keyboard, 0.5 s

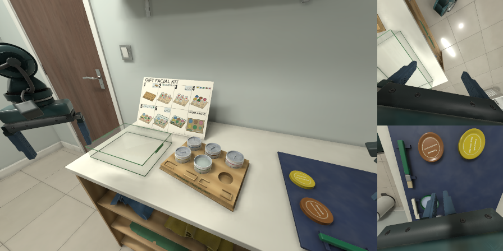R 463 307 178, 0 100 1, 19 -1 98, 16. L -346 225 283, 0 100 0, -87 0 -49, 110. Base. Camera 399, 0 49 87, 100 0 0

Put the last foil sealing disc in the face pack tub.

R> d119 f8 s55 e4
